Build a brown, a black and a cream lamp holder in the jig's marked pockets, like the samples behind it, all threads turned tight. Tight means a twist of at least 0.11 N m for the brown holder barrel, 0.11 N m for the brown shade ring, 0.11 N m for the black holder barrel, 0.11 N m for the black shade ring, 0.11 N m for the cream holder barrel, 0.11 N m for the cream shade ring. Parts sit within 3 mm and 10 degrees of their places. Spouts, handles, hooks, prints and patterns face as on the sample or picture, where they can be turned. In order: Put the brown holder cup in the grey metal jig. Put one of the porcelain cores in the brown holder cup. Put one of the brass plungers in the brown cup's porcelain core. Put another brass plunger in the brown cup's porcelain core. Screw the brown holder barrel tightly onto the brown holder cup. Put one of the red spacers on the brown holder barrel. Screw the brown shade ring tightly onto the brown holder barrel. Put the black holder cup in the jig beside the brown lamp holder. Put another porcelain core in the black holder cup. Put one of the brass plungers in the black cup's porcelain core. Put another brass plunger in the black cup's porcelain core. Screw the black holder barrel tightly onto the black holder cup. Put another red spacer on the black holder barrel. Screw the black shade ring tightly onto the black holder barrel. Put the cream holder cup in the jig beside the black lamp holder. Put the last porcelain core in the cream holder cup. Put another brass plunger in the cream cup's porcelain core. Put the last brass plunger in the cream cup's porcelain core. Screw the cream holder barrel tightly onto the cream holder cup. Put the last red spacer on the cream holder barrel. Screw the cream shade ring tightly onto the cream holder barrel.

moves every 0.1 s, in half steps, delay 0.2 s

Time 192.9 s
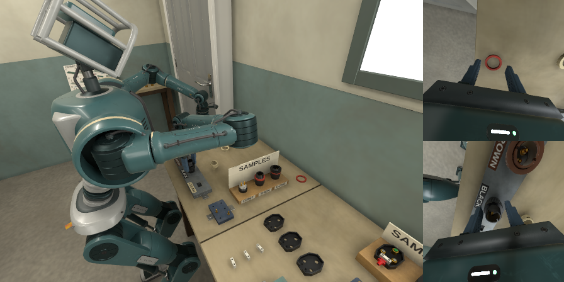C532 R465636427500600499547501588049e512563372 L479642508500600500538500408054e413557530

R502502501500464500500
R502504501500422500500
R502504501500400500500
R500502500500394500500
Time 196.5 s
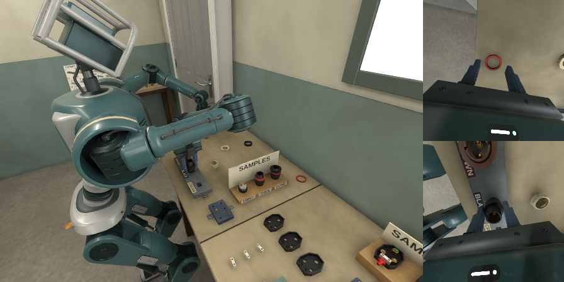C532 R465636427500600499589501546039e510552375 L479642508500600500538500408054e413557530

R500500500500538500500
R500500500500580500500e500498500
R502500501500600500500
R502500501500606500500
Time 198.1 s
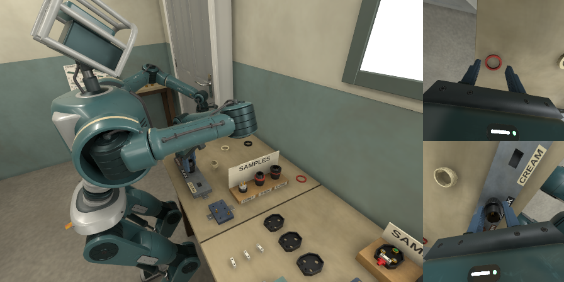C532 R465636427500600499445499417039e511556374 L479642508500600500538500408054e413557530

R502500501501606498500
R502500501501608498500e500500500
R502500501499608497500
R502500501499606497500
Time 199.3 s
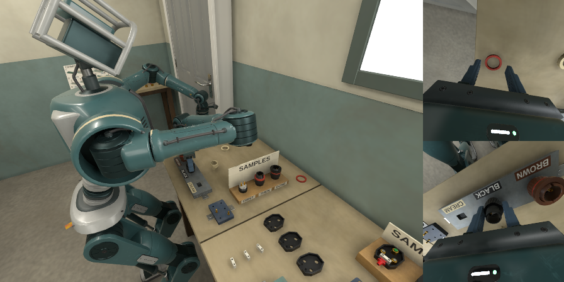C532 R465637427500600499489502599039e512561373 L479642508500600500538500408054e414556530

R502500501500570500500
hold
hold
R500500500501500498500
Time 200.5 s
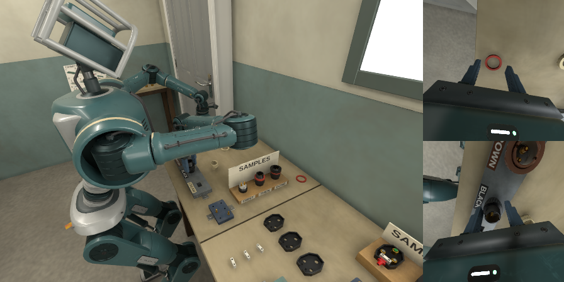C532 R465637427500600499548501587048e512564372 L479642508500600500538500408054e413557530

R500500500500420500500
R500500500500398500500
R500500500499394502500e501486503
R500500500499394502500
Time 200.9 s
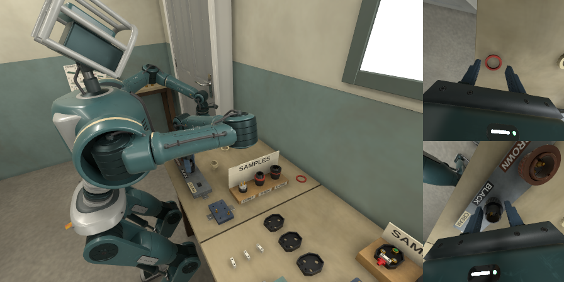C532 R465637427500600499511501599048e512563372 L479642508500600500538500408054e413557530

R500502500500394500500
R500502500500392500500
R500498500500392500500
R500500500500394500500
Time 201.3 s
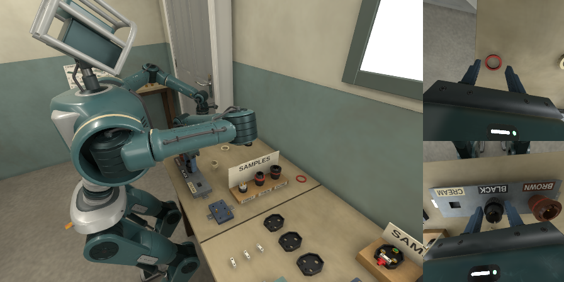C532 R465637427500600498435502576048e512561373 L479642508500600500538500408054e414556529

R500500500500394500500
R500500500499394502500
R500500500499392502500e499484502
R500500500500394500500
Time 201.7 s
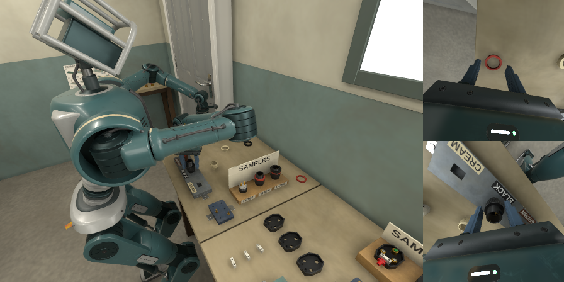C532 R465637427501600499400501505048e511559374 L479642508500600500538500408054e414556530

R500498500500394500500
R500498500500394500500
R500500500499394502500
R500502500499392502500
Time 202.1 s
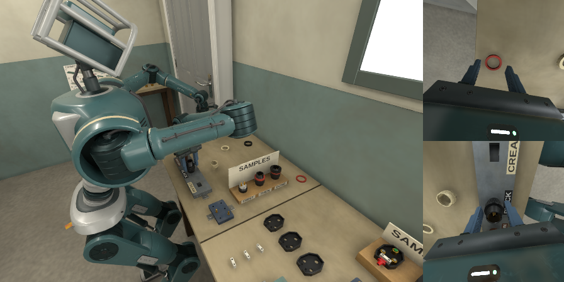C532 R465637427501600499427500431048e511556374 L479642508500600500538500408054e413556530

R500500500500392500500
R500500500500394500500e499488502
R499500502500396500500
R499500502500394500500
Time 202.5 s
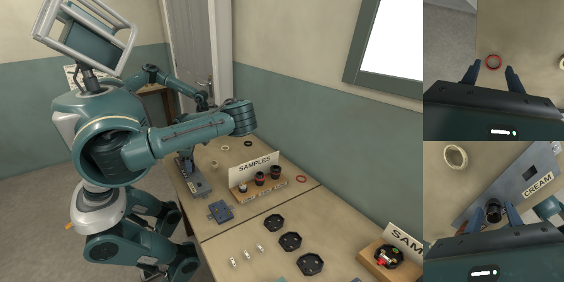C532 R465637427501600499501499400048e511555374 L479642508500600500538500408054e413556530

R500500500499392502500
R500500500499394502500
R500500500500394500500
R500500500500394500500e499488502
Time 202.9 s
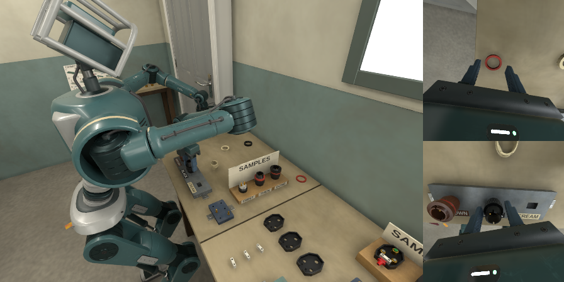C532 R465637427500600499573499432048e511554375 L479642508500600500538500408054e414557530

R500500500500394500500
R500500500500394500500
R500500500500396500500
R500500500500428500500
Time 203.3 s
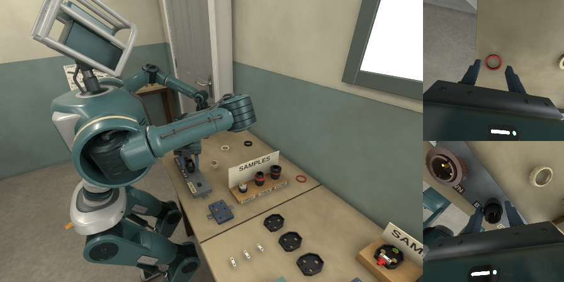C532 R465637427500600499600500505048e510552375 L479642508500600500538500408054e413557530

hold
R500500500500496500500
R500500500500500500486
hold
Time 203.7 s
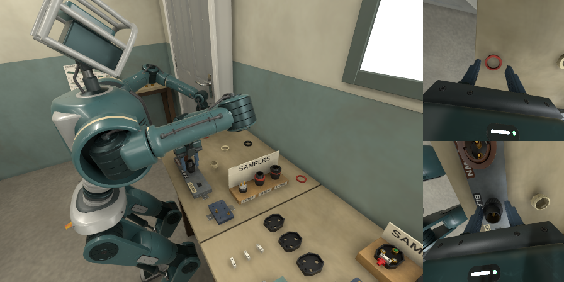C532 R465637427500600499589501546048e510552375 L479642508500600500538500408054e413557530

hold
hold
R500500500500504500500
R500500500500536500500
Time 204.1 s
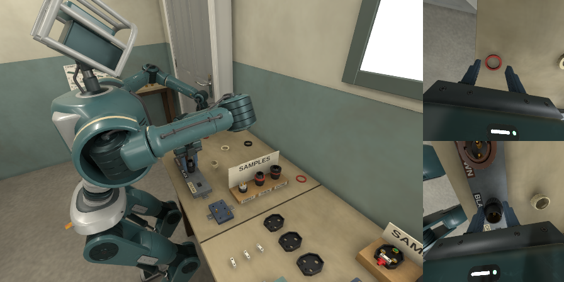C532 R465637427500600499589501546039e510552375 L479642508500600500538500408054e413557530

R500500500500578500500e501500498
R500500500500602500500
R500500500500606500500
R502500501500606500500
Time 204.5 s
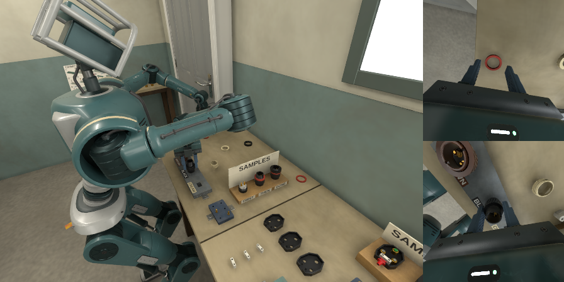C532 R465637427500600499600500508039e510552375 L479642508500600500538500408054e413557530

R502500501501606498500e500500500
R502500501501606498500
R502500501501606498500
R502500501501606498500
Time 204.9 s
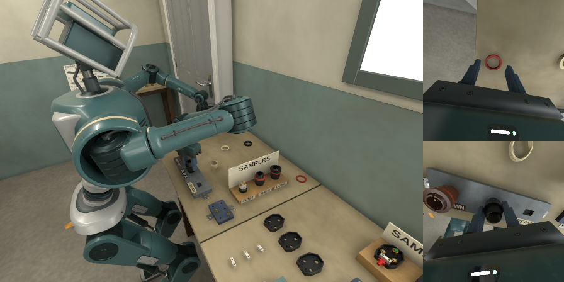C532 R465637427500600499574499433039e510553375 L479642508500600500538500408054e413557530

R502500501501606498500e500502500
R502500501501608498500
R502500501501606498500
R502500501501606498500
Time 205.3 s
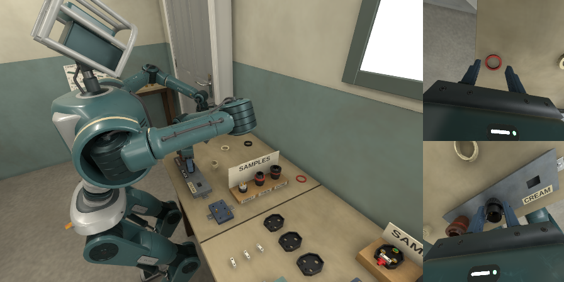C532 R465637427500600499503499400039e511554375 L479642508500600500538500408054e413557530

R502500501501606498500
R502500501501608498500e500506500
R502500501501608498500
R502500501501606498500
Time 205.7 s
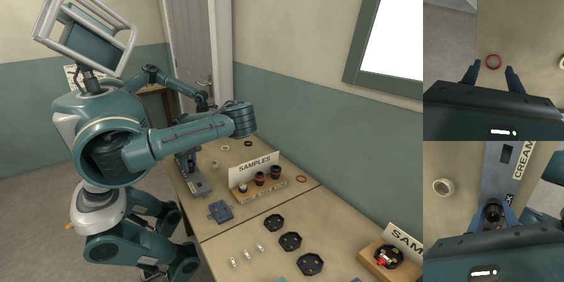C532 R465637427500600498429499429039e511557374 L479642508500600500538500408054e413557530

R502500501501606498500e501504498
R503500499501606498500
R503500499501606498500
R502500501501608498500
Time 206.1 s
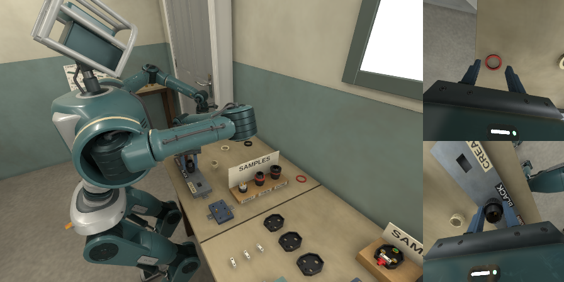C532 R465637427500600498400500503039e511558374 L479642508500600500538500408054e413557530

R502500501499608497500e499506502
R502500501499606497500
R503500499501606498500
R501500498501606498500
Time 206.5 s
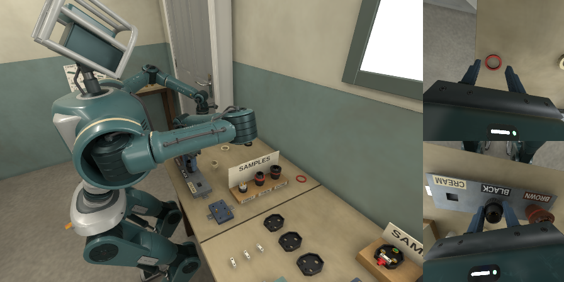C532 R465637427500600498434501575039e512560373 L479642508500600500538500408054e413557530

R501500498500606500500
R500500500500606500500
R500500500500604500500e502504501
R500500500498570499500
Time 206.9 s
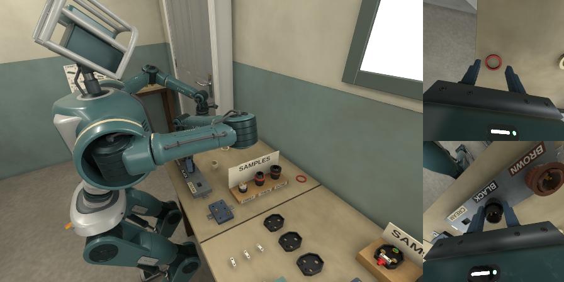C532 R465637427500600499509501600039e512563372 L479642508500600500538500408054e413558530

R502500501500526500500
hold
hold
R500500500500500500510
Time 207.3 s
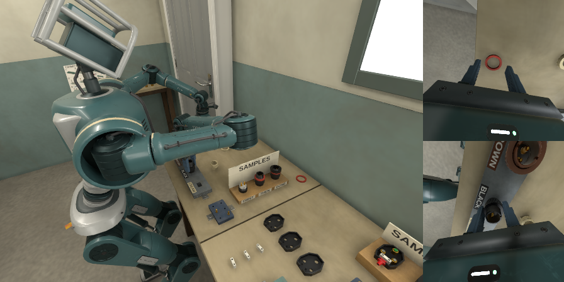C532 R465637427500600499548501588039e512564372 L479642508500600500538500408054e413557530

R500500500500500500509
hold
hold
R500500500501496498500
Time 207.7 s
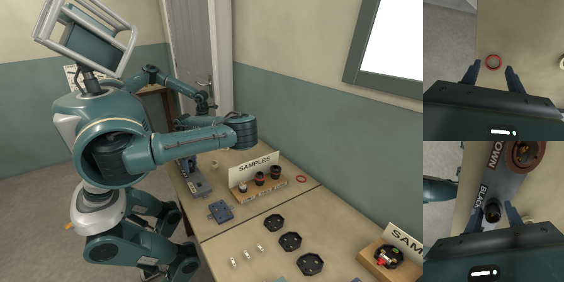C532 R465637427499600499548501588048e512564372 L479642508500600500538500408054e413557530

R500500500500464500500
R500500500500422500500
R500500500500400500500
R500500500500396500500
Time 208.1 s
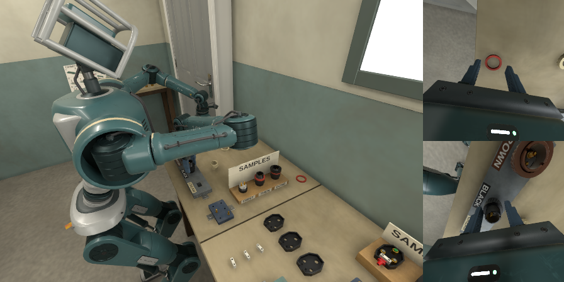C532 R465637427500600499530501595048e512564372 L479642508500600500538500408054e413557530

R500500500500396500500e501484503
R500500500500396500500 Le503498499
R498502499502394501500
R498502499502394501500e500488500
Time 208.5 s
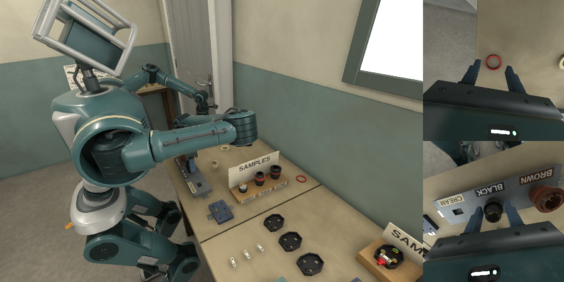C532 R465637427500600499453501588048e512561372 L479642508500600500538500408054e413556530

R500498500500396500500
R500500500500396500500
R499500502500394500500
R500498500500394500500
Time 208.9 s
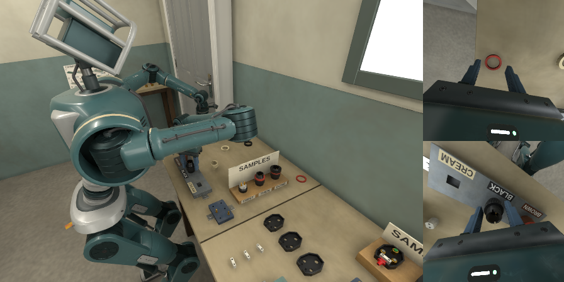C532 R465637427500600499404500528048e512559373 L479642508500600500538500408054e414556530

R500500500500396500500
R500500500502396501500
R500500500501396503500
R500500500500394500500
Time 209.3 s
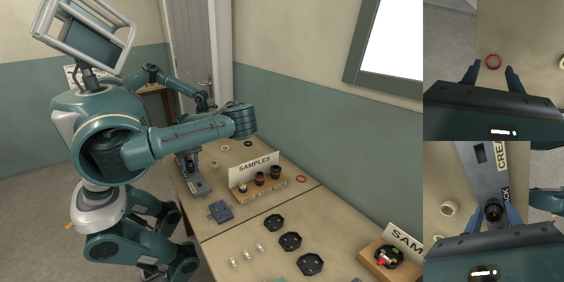C532 R465637427500600499413499450048e511557374 L479642508500600500538500408054e414556530

R502500501500396500500
R500500500500396500500
R500500500500396500500
R498500499500394500500
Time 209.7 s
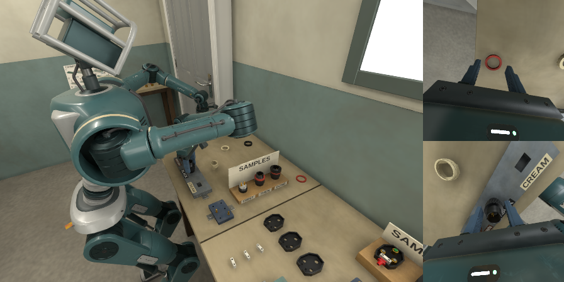C532 R465637427499600499475498403048e511556374 L479642508500600500538500408054e414556530

R500500500499394502500
R500500500499394502500
R500500500502396501500
R500500500502394501500e496488502
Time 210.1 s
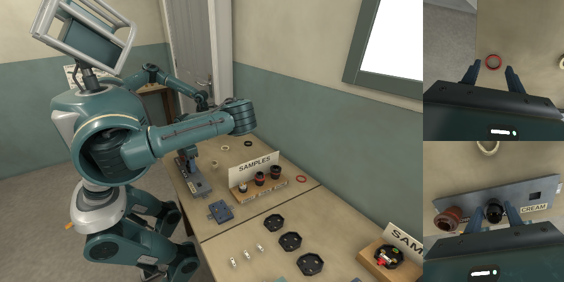C532 R465637427499600498553499415048e511555375 L479642508500600500538500408054e414556530

R500500500500396500500
R500498500500398500500
R500498500500430500500
R500500500500474500500
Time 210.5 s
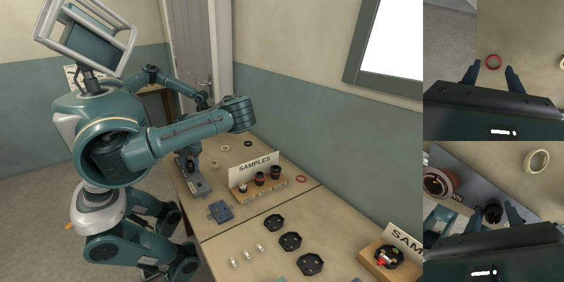C532 R465637427500600498598500478048e510553375 L479642509500600500538500408054e413557530

R500502500500496500500
R500500500500500500486
hold
hold
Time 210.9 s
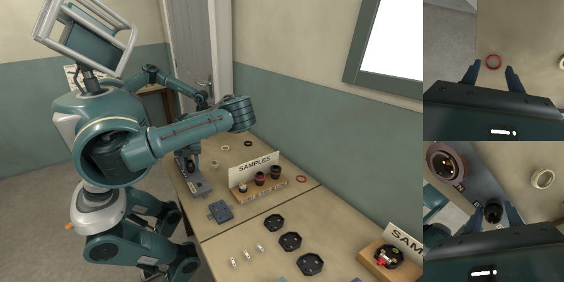C532 R465637427500600498600500500048e510553376 L479642508500600500538500408054e413557530

hold
R502500501500504500500
R500500500500536500500
R500500500500576500500
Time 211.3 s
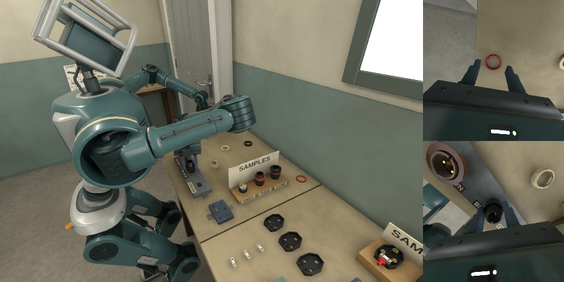C532 R465637427500600498600500500039e510553376 L479642508500600500538500408054e413557530

R502500501500596500500e502500497
R502500501500600500500
R500502500499600497500
R500502500499602497500
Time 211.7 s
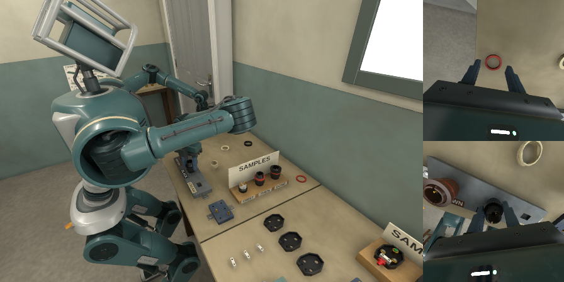C532 R465637427499600498584500445039e511554375 L479642508500600500538500408054e413557530

R500502500500602500500
R502502501500602500500e503502495
R502502501500602500500
R502502501500602500500
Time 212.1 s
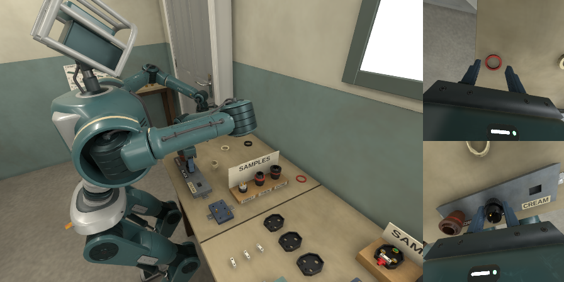C532 R465637427499600498522499402039e511555375 L479642508500600500538500408054e413557530

R500502500500602500500
R500502500498602499500e499506502
R502502501498600499500
R502502501500602500500
